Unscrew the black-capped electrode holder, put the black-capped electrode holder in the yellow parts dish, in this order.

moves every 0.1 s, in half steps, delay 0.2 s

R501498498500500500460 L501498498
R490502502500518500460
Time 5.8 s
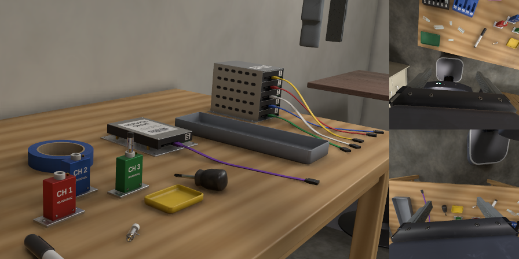C515 R539512411500600500455500411110e584433350 L470489329500600500545500589110e499437256

R472510511500544500460
R451518520500560500460
R435522528500566500460
R422526533500566500460
R410532538502568500473
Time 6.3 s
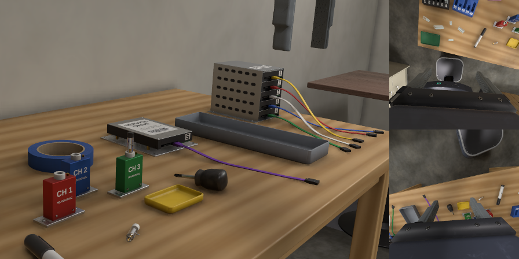C515 R532515415500600500429500430070e580435355 L471489329500600500545500589110e499437257

R407534541502566500500
R406536544502566501500
R408538543502566501500
R409540541500566502500
R411542540500566502500
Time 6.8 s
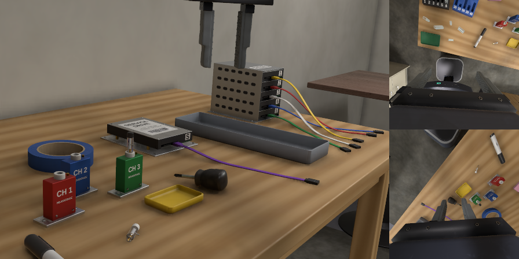C515 R507524426501600500401501484036e561443369 L470489329500600500545500589110e499437256

R415544539502566501500
R424546535502568500500
R437544528502566501500
R451538520502566501500
R464530515502566501500
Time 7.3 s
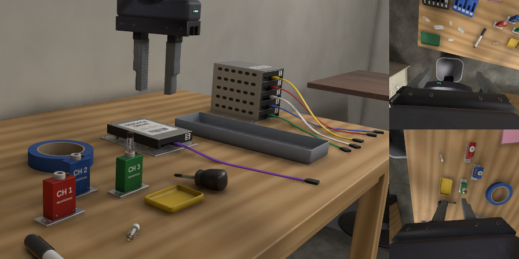C515 R485536436501600499410501544036e538461378 L470489329500600500545500589110e499437256

R480520509500550502500
hold
R500498498
R499496496502500500500
hold
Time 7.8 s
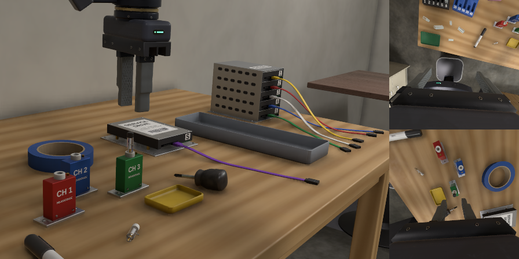C515 R478543440500600500435500576036e529472381 L471489329500600500545500589110e499437256

R501498498500500500485
R501506498500526500500
R501520498500566500500
R499532496500596500500
R499538496500606500500
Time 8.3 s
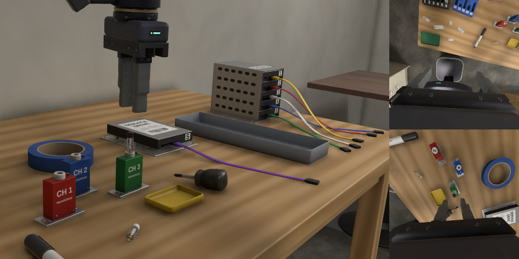C515 R478544440500600500446500584023e529472381 L471489329500600500545500589110e499437256

R499534496500604500500
R501530496500596500500
R501522498502580501500
R501514498502556501500
R501506498500532500500
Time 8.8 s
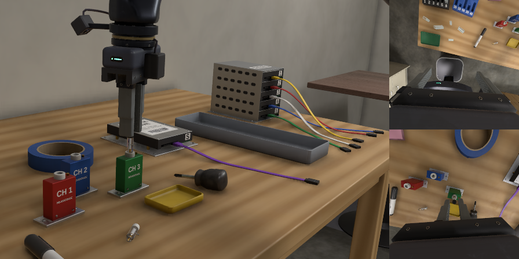C515 R478553439500600499534501594021e525475380 L470489329500600500545500589110e499437256

R501502498500512500500
hold
hold
hold
hold
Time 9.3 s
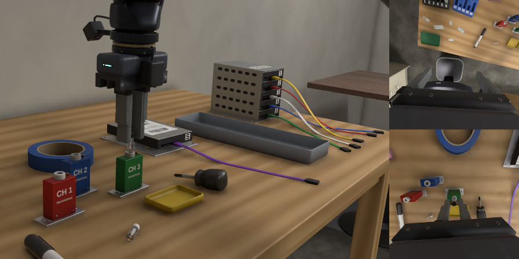C515 R478555440500600500552500585021e524475379 L471489329500600500545500589110e499437256

hold
R501496496
hold
R501496496
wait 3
R501496498500500500495
hold
hold
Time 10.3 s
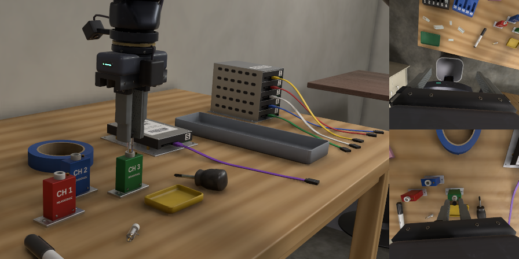C515 R478555439500600500552500585021e524475379 L471489329500600500545500589110e499437256

R501498498500500500495
hold
R500498498500500500497
hold
R499498496500500500497
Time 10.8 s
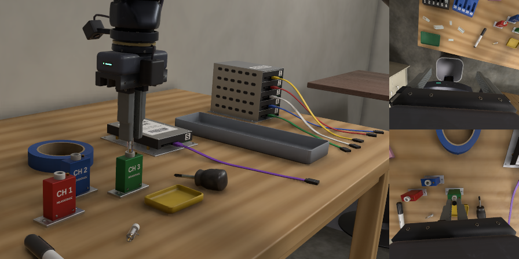C515 R478554439500600500552500585010e524475379 L471489329500600500545500589110e499437256

hold
hold
R500498498500494500500
R500498498500454500500
R500498498500412502500
R499498496500390502500
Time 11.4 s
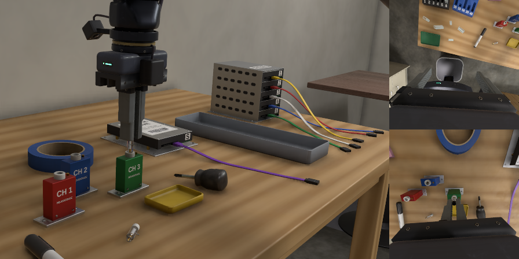C515 R478554439500600499551500586009e524476379 L471489329500600500545500589110e499437256

R499498496500386502500
R499498496500386500500
R499498496500386500500
R499498496500384502500
R501498494499386502500
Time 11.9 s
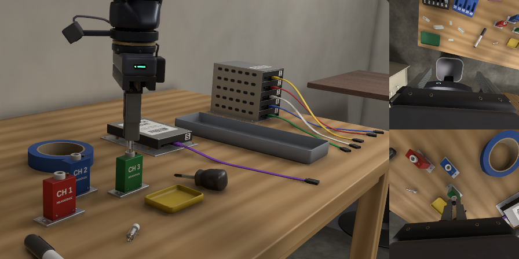C515 R478554440501600500462500592009e526475381 L471489329500600500545500589110e499437256

R501498494498384500500
R501498494500386500500
R501498494500386500500e514508515
R501498494498384500500
R501498494498384500500
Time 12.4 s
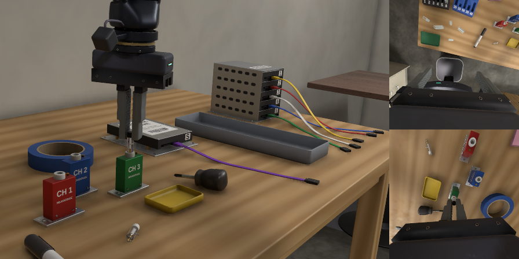C515 R478554440500600501401500513009e530475383 L470489329500600500545500589110e499437256

R502498493500386500500
R502498493500384500500
R503498495498384499500
R503498495498384499500
R503498495500384500500
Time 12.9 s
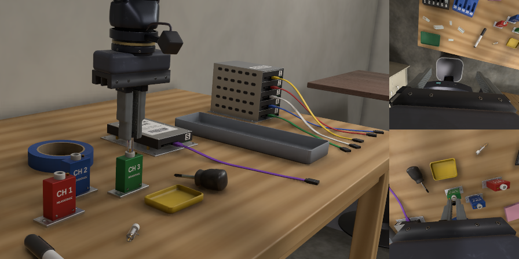C515 R477554440500600501439500421009e533476386 L470489329500600500545500589110e499437256

R503498495500386500500
R503498495500386498500
R503498495500386498500
R503498497500386500500
R503496497500388500500
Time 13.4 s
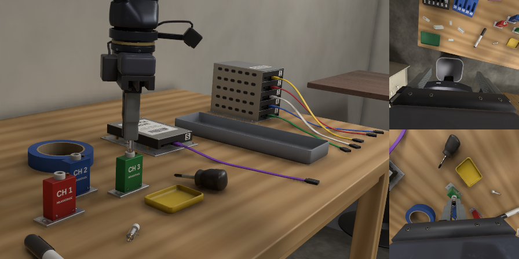C515 R477554439500600500539500408009e535478388 L471489329500600500545500589110e499437256

R503496497500386500500
R501496498500386500500
R501494498500386500500
R501494498500386500500
R501494498500394500500
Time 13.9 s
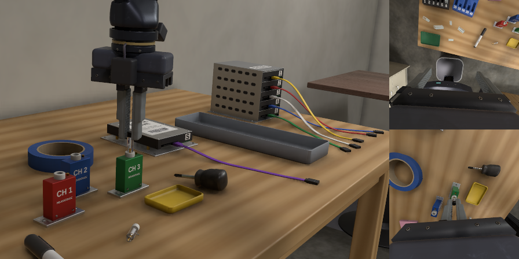C515 R478554439500600500599500488009e538480390 L471489329500600500545500589110e499437256

R501494498500432500500
hold
hold
hold
R501498498500500500500
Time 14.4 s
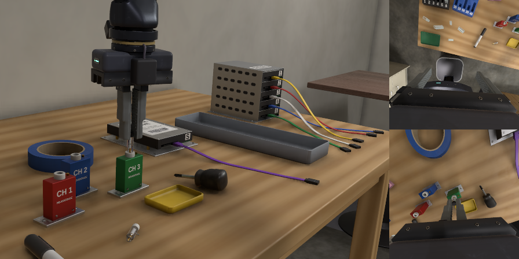C515 R478554439500600500583500556009e538481392 L470489329500600500545500589110e499437256

hold
hold
hold
R501498498500500500509
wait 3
R501496496502518500500
R501496496502560500500
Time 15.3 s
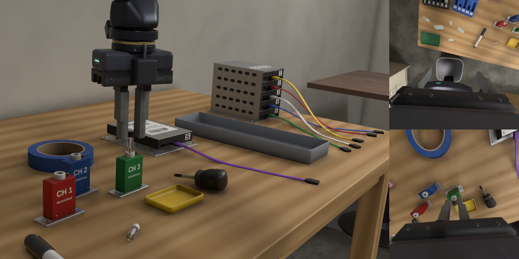C515 R478554440500600499583500556018e538481392 L470489329500600500545500589110e499437256

R499496496500596502500
R500496498500610502500
R501496498500612500500
R501498498500612500500
R501498498500614500500
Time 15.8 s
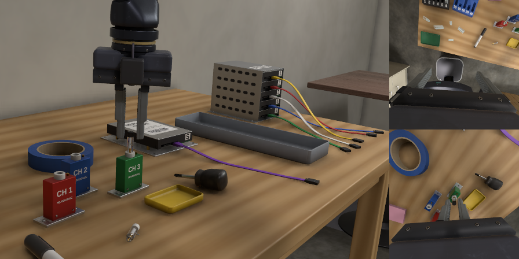C515 R478554439500600500600500499018e538479390 L471489329500600500545500589110e499437256

R501498496500614500500
R501498498500612500500
R501498498500614500500
R501498498500614500500
R501498498500614500500
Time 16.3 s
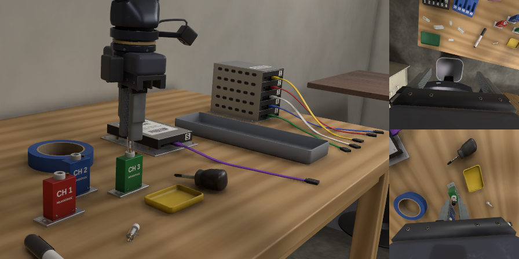C515 R478554439500600500550500413018e535477388 L470489329500600500545500589110e499437256

R501498498500614500500
R499498496500612500500
R501498496500612500500
R501498498500612500500
R501496498500614500500
